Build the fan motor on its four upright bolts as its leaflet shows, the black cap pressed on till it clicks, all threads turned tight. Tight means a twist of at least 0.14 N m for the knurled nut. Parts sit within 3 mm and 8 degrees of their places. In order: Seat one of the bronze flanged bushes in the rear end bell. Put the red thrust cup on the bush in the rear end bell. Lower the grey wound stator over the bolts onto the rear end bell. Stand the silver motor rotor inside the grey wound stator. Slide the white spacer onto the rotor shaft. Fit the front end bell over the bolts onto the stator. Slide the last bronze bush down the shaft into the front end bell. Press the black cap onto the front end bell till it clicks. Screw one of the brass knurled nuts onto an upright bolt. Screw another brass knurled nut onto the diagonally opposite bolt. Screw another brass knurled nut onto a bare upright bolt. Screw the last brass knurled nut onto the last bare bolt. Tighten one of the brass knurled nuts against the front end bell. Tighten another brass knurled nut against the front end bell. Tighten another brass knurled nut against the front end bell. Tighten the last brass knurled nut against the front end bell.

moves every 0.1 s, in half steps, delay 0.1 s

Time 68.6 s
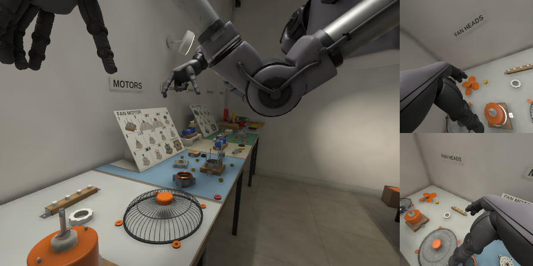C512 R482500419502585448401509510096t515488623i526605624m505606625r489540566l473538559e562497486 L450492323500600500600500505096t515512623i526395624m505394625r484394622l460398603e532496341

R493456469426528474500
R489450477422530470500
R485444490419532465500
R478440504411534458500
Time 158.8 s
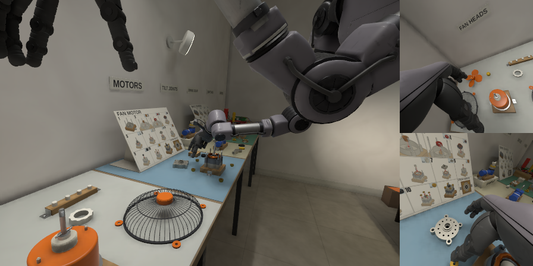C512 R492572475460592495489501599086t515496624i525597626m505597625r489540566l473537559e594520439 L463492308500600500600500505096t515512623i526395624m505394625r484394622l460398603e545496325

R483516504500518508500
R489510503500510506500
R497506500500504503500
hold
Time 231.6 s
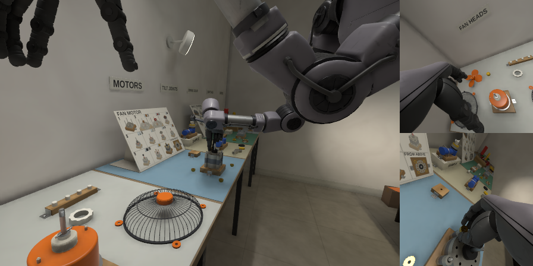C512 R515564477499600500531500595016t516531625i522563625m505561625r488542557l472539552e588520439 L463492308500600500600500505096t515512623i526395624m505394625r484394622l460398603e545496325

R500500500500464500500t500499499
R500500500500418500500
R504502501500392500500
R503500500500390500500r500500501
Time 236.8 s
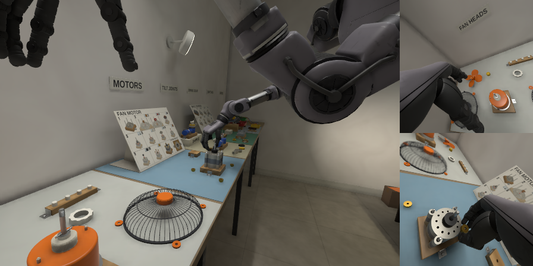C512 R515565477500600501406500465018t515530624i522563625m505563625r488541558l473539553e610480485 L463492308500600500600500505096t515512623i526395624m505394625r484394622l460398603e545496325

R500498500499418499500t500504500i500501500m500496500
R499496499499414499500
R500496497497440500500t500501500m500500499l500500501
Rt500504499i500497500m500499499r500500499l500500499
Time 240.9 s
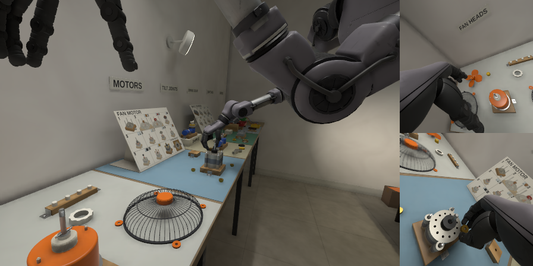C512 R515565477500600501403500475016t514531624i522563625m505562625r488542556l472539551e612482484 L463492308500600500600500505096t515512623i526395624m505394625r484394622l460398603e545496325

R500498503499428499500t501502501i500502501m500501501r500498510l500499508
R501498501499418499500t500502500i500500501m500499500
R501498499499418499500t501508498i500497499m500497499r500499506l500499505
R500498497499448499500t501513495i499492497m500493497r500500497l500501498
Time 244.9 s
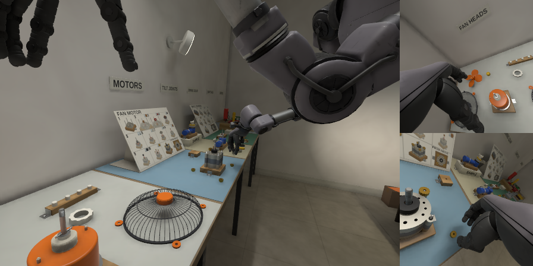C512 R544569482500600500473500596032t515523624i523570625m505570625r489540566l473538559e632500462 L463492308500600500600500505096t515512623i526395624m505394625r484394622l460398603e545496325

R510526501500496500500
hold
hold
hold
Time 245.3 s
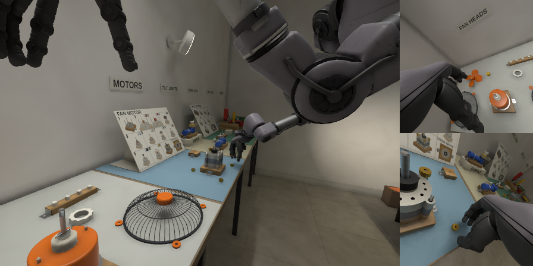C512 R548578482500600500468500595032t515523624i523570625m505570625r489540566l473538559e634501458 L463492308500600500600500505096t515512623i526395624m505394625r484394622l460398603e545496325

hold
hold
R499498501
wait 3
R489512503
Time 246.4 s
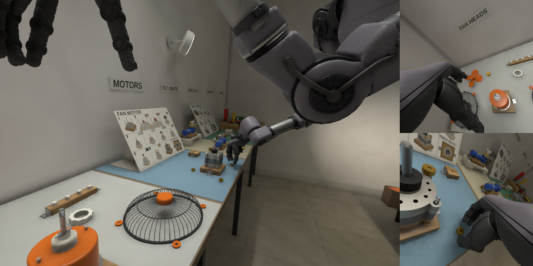C512 R544583484500600500468500595032t515523624i523570625m505570625r489540566l473538559e630506455 L463492308500600500600500505096t515512623i526395624m505394625r484394622l460398603e545496325

R497526500t501505500i500498500m500498500
R500516500t500501500m500499500
Rm500500501
Rt500505499i500497499m500498499r500500499
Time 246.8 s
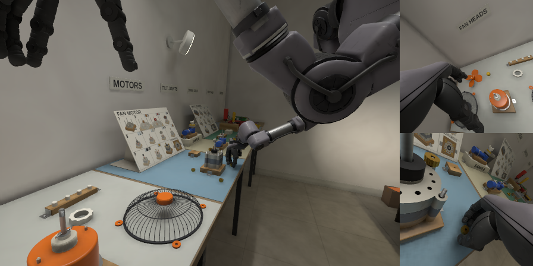C512 R544587484500600500468500595027t515526624i522568625m505569625r489540566l473538559e628509452 L463492308500600500600500505096t515512623i526395624m505394625r484394622l460398603e545496325

Rt500501500i500499500m500499500r500501500
Rt500503500i500496500m500495500
Rt500502501r500500501
Ri500496500m500495500
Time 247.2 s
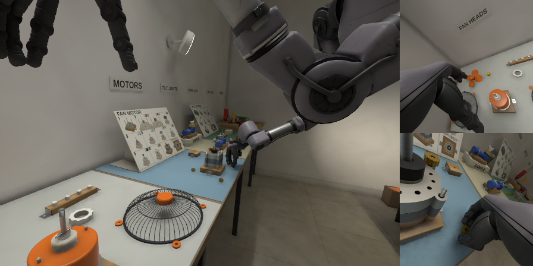C512 R544587484500600500468500595023t515528624i522565625m505566625r489540566l473538559e628509452 L463492308500600500600500505096t515512623i526395624m505394625r484394622l460398603e545496325

Rt500504500i500496500m500495500
Rt500505500i500496500m500495500
Rt500505500i500496500m500495500
Rt500499500i500496500m500500499
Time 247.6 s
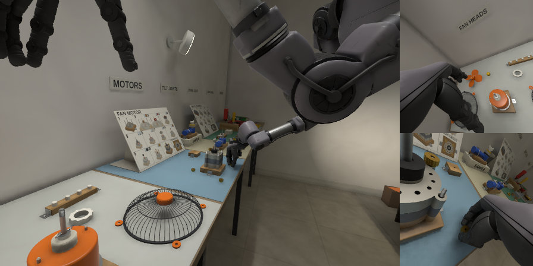C512 R544587484500600500468500595015t515531625i522561625m505562626r489540566l473538559e628509452 L463492308500600500600500505096t515512623i526395624m505394625r484394622l460398603e545496325

Ri500495500m500500499
Rt500508498i500499499m500496499r500500499
Rt501515496i500498498m500494498r500500497l500500498
Rt501512497i500499499m500495499
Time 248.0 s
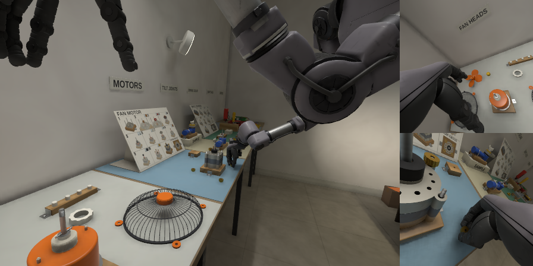C512 R544587484500600500468500595013t515531625i521559625m505560625r489540566l473538559e628509452 L463492308500600500600500505096t515512623i526395624m505394625r484394622l460398603e545496325

Rt501511497i500496499m500494498r500500497l500500497
Rr500500497
Rt501511497i500495498m500493497r500500497l500500498
Rr500500497l500500498
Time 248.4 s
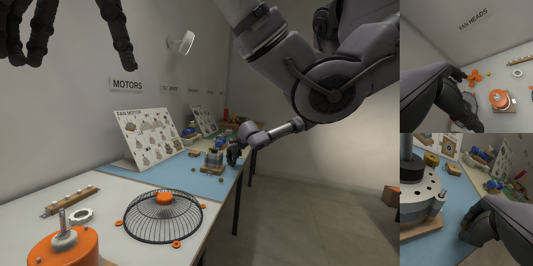C512 R544587484500600500468500595012t515533624i522559625m505561626r489540562l473538556e628509452 L463492308500600500600500505096t515512623i526395624m505394625r484394622l460398603e545496325

Rr500501497l500500498
R500498500
R501482496500496500500i500496499r500501498l500501498
R501468490500492500500
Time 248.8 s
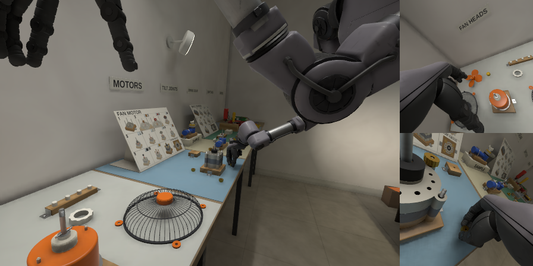C512 R544587484500600500469500595012t515533624i522559625m505561625r488541558l473538554e628509452 L463492308500600500600500505096t515512623i526395624m505394625r484394622l460398603e545496325

R503470479500482500500m500493497r500501498l500501498
R502482467500470500500
R505490459500464500500
R505494456500464500500r500501499l500501499
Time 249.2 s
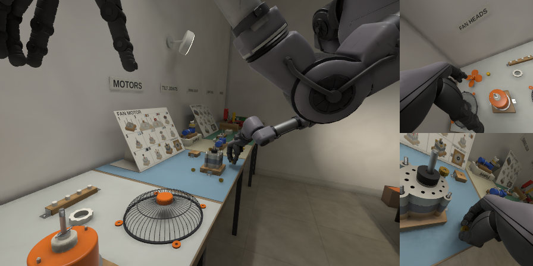C512 R544581478500600500453500588012t515533624i522559625m505560625r488542556l473539552e633505454 L463492308500600500600500505096t515512623i526395624m505394625r484394622l460398603e545496325

R503494454499462501500
R503494454499462501500
R505492456500462500500l500501500
R503492457500462500500t501513497i500495499m500492497
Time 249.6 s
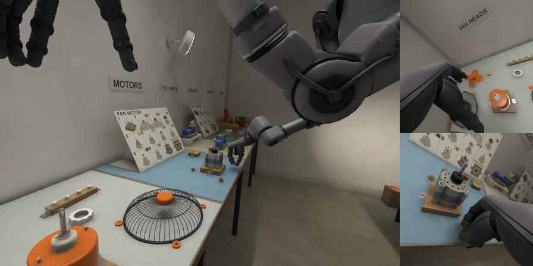C512 R545580468500600501430499571012t515533624i522559625m505560625r488543556l472540551e639503452 L463492308500600500600500505096t515512623i526395624m505394625r484394622l460398603e545496325

R502492462499462499500t501513496m500492496
R501492463497462500500
R498490469499462501500t501514495i500494498m500491496
R497490473500462500500
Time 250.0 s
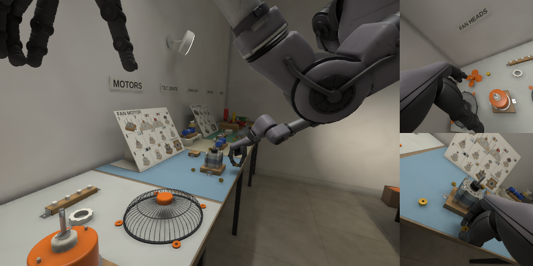C512 R546578461500600500415500552011t515533625i521559625m505560625r488543555l472540551e643501452 L463492308500600500600500505096t515512623i526395624m505394625r484394622l460398603e545496325

R496490478500462500500t501515495
R495488479499462501500
R493488483499462499500
R494488486499462499500
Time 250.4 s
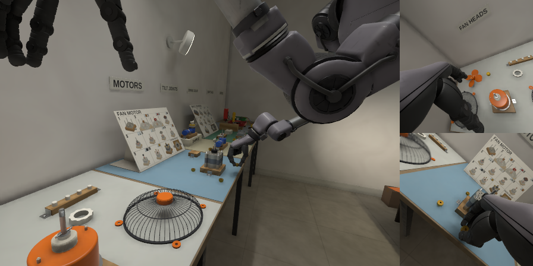C512 R545576455500600500402499522011t515533624i521559625m505560625r488543555l472540551e644497456 L463492308500600500600500505096t515512623i526395624m505394625r484394622l460398603e545496325

R491486489500462500500
R491486492500464500500
R490486491500462500500
R490486494500462500500
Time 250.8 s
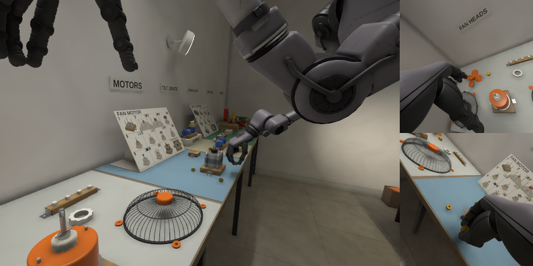C512 R543573453500600500400500493011t515533624i521559625m505560625r488543555l472540551e641492464 L463492308500600500600500505096t515512623i526395624m505394625r484394622l460398603e545496325

R488486495499464499500
R489486498499462499500
R487486499500462500500
R486484501500462500500
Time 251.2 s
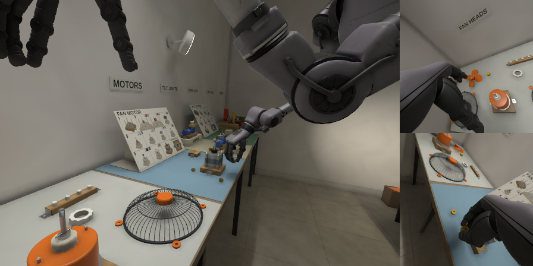C512 R540570452500600500406500465011t515533624i521559625m505560625r488543555l472540551e634484474 L463492308500600500600500505096t515512623i526395624m505394625r484394622l460398603e545496325

R486484501500464500500
R487484502500462500500
R486484504499462499500
R485484505499462499500
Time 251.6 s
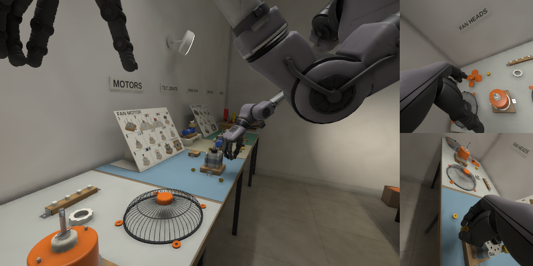C512 R538566452500600501420500440011t515533624i521559625m505560625r488543555l472540551e623475485 L463492308500600500600500505096t515512623i526395624m505394625r484394622l460398603e545496325

R485484505500462500500
R485486505500462500500
R485486505499464499500
R485484505499462499500
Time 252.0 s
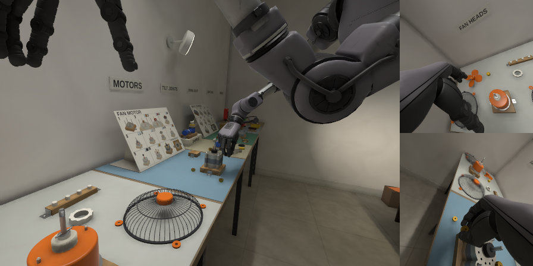C512 R534563453499600500440500420011t515533624i521559625m505560625r488543555l472540551e611466491 L463492308500600500600500505096t515512623i526395624m505394625r484394622l460398603e545496325

R485482505500462500500
R486484504500462500500
R486486504499462499500
R485486505499462499500
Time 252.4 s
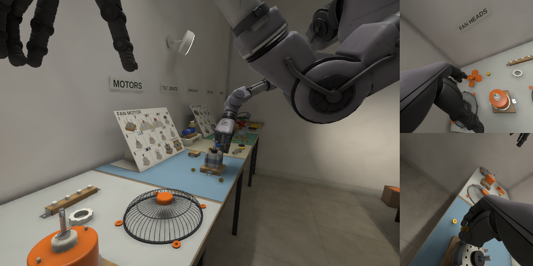C512 R531560454499600500465500406011t515533624i521559625m505560625r488543555l472540551e606469490 L463492308500600500600500505096t515512623i526395624m505394625r484394622l460398603e545496325

R483486507500462500500
R483486507500462500500
R486488506501462499500t501514496m500490496
R486490506501462499500
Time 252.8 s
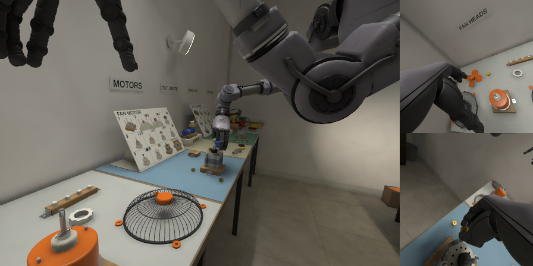C512 R527557456499600499494499400011t515533624i521559625m505560625r488543555l472540551e602480486 L463492308500600500600500505096t515512623i526395624m505394625r484394622l460398603e545496325

R485490505501462499500
R485492505500462500500
R485494505500462500500
R486498506501464499500
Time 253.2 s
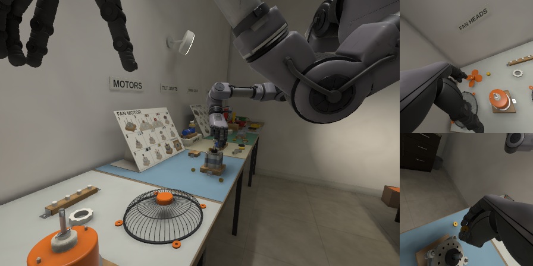C512 R524555457499600499519499402011t515533625i521558625m505560625r488543555l472540551e595491479 L463492308500600500600500505096t515512623i526395624m505394625r484394622l460398603e545496325

R483504507503464500500
R486510506503468500500
R492520503501476499500
R496526502501484499500
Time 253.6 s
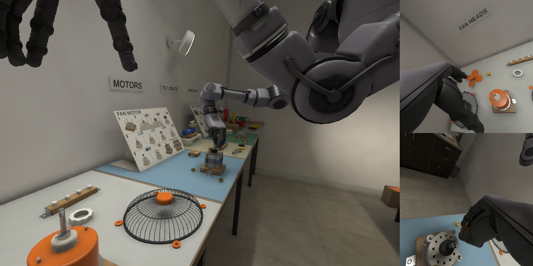C512 R521556458500600500546500411011t515533625i521558625m505560625r488543555l472540551e586500470 L463492308500600500600500505096t515512623i526395624m505394625r484394622l460398603e545496325

R497518500
hold
hold
R500500500
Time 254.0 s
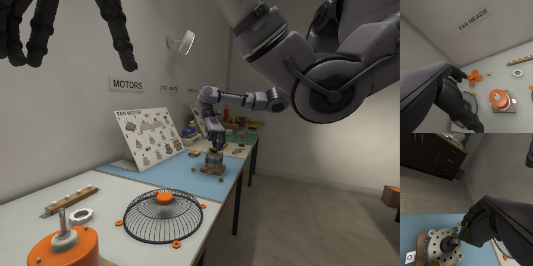C512 R520559458500600500550500413011t515533625i521558625m505560625r488543555l472540551e583503465 L463492308500600500600500505096t515512623i526395624m505394625r484394622l460398603e545496325

R503502500
R510506501
R514510502
R514512502
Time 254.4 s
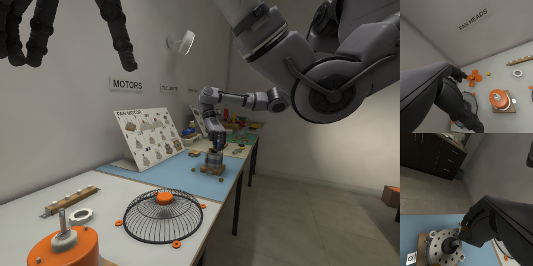C512 R522560458500600500550500413011t515533625i521558625m505560625r488543555l472540551e584503466 L463492308500600500600500505096t515512623i526395624m505394625r484394622l460398603e545496325

R511512502
R506510500499500501500
R503512500
R500514500
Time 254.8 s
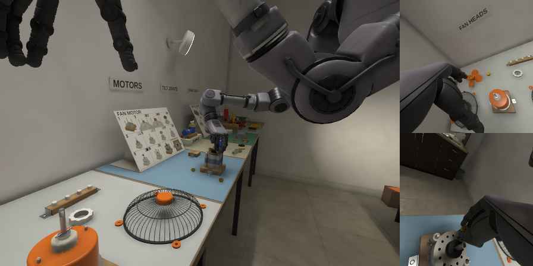C512 R524562459499600500550500413011t515533625i521558625m505560625r488543555l472540551e586503466 L463492308500600500600500505096t515512623i526395624m505394625r484394622l460398603e545496325

R500512500
R500506500
hold
R500502500
hold
R500502500500506500500
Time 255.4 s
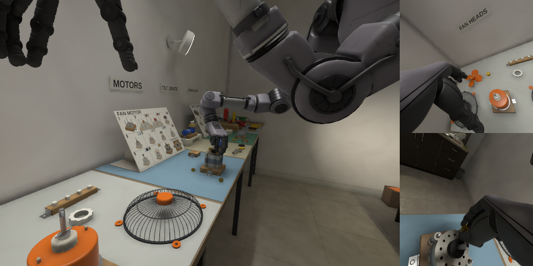C512 R524564459499600500550500413011t515533625i521558625m505560625r488543555l472540551e586504465 L463492308500600500600500505096t515512623i526395624m505394625r484394622l460398603e545496325

R500502500500536500500
R500502500499570499500
R500502500499586499500
R500502500500590500500t500515495m500490495
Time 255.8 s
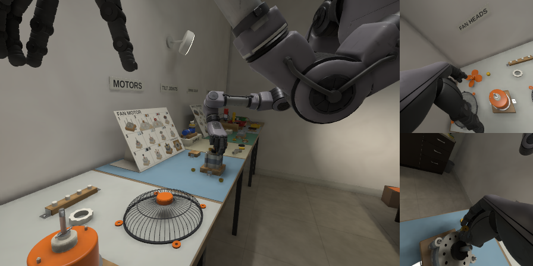C512 R524564458500600500526500403011t515533625i521558625m505560625r488543555l472540551e592500471 L463492308500600500600500505096t515512623i526395624m505394625r484394622l460398603e545496325

R501502501499592501500
R501502501499592501500
R500502503500588500500
R500502503500586500500t501511497i500495498m500491496
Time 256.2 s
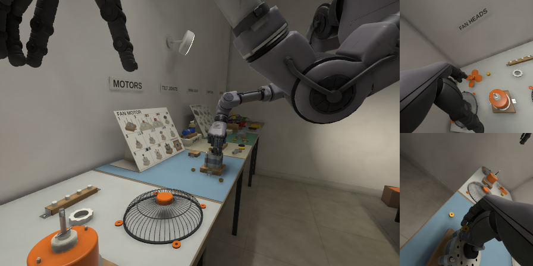C512 R524564458500600500460501408011t514534624i521559625m505560625r488543555l472540551e605485483 L463492308500600500600500505096t515512623i526395624m505394625r484394622l460398603e545496325

R500502503500584503500t500504499i500498500m500496499
R500502500500582503500t500499500i500499500m500500501
R500500500500558503500i500500499m500501500
R501502501t499499500i500500499
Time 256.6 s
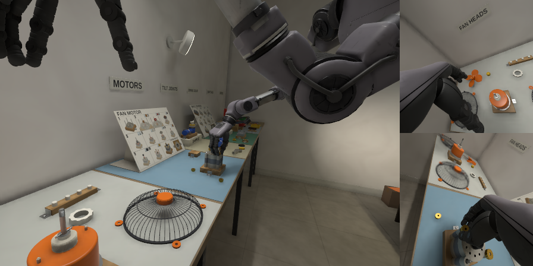C512 R524564458500600500414500448013t515533625i522560626m505561626r488543555l472540551e616481483 L463492308500600500600500505096t515512623i526395624m505394625r484394622l460398603e545496325

R502504504500484500500t500499500i500501500m500501499
R502502504500446500500t500497500i500503501m500502500
R500500506501424499500i500503500m500502500
R500500503501414499500m500502500
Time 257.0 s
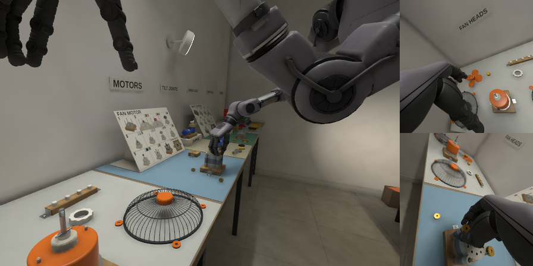C512 R524565458500600500418500442017t514531625i522562626m505564625r488543555l472540551e615480484 L463492308500600500600500505096t515512623i526395624m505394625r484394622l460398603e545496325

R499498499499406499500i500500499
R500496497497398500500
R499496499497392500500t500501500r500499502l500499502
R499498499499388499500t501505500i500497500m500496500r500497511l501497509
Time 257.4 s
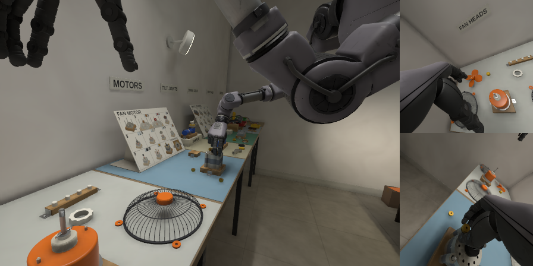C512 R524565459500600501464501407021t514529624i522564625m505566625r488543555l472540551e603488481 L463492308500600500600500505096t515512623i526395624m505394625r484394622l460398603e545496325

R499498499501386499500m500495500
R499498499501414499500i500496500m500495500
R499498499500462497500t500502499i500501500m500499499r500500502l500500501
R497500500500518497500t499508497i500499499m500498498r500500498l500500498
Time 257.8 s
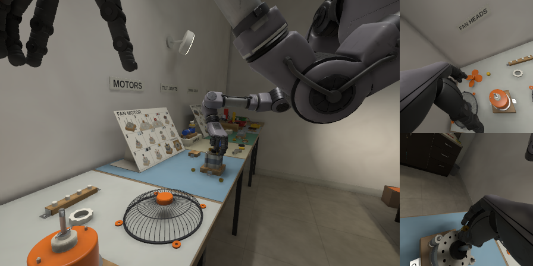C512 R524565459499600500546500411014t517533625i522561625m505562626r489540566l473537560e588503466 L463492308500600500600500505096t515512623i526395624m505394625r484394622l460398603e545496325

R499500499500572500500t499514495i500496498m500495497r500500497
R500500500500604500500t499515495r500500497l500500497
R501498499499610499500t500513496i500496499m500494498r500500497
R500498497499608501500t502512496m500492497r500500497l500500498
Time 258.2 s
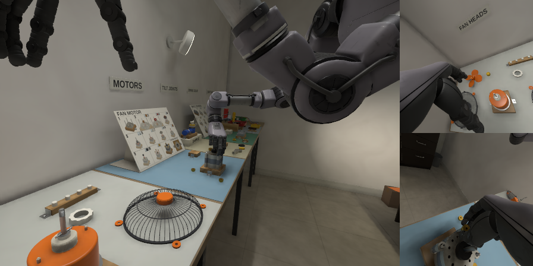C512 R524565459500600501506501400012t515535624i522561624m505563625r489540563l473537557e596496475 L463492308500600500600500505096t515512623i526395624m505394625r484394622l460398603e545496325

R499498499499602501500r500500497l500500498
R499500499499598501500t501507498i500497499m500495498r500500499l500500499
R499500499500588503500t499501500i500499500m500499500r500500501l500500501
R499498499500582503500t499499500i500500499m500501500r500500502
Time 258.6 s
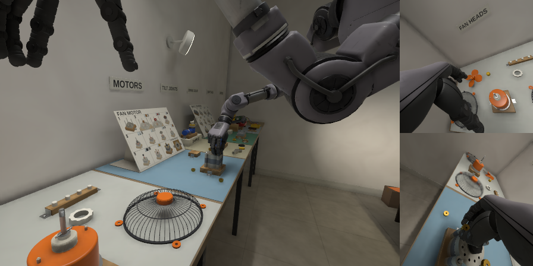C512 R524565458501600500435501424012t516535624i522561624m505562625r489540560l473537555e609481485 L463492308500600500600500505096t515512623i526395624m505394625r484394622l460398603e545496325

R499498499500560503500t499499500i500501500m500501500
R499498499500532503500t500499500m500501500
R499498501499490501500m500501500
R500500503500452500500
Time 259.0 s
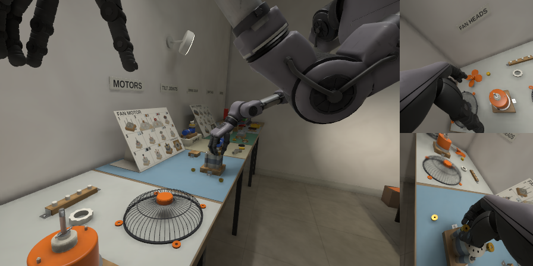C512 R524565458500600500409500459016t515533624i522563624m505564625r489540562l473537556e619484481 L463492308500600500600500505096t515512623i526395624m505394625r484394622l460398603e545496325

R499500504503428500500
R500500503500414500500m500499500
R500498500499408499500
R501496499499400499500
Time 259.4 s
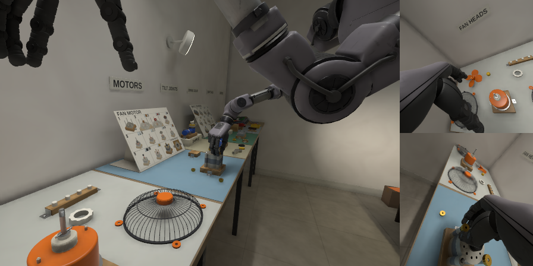C512 R524565459500600501431501428017t515533624i522564625m505565625r489540562l473537556e609480485 L463492308500600500600500505096t515512623i526395624m505394625r484394622l460398603e545496325

R500498497499392499500i500498499
R500500500499390499500t500501500i500502500r500500504l500500503
R499500499499386499500t500504499i500500501m500497499r500500503
R499498499500408497500t501510497i500497500m500495498r500501500l500501500
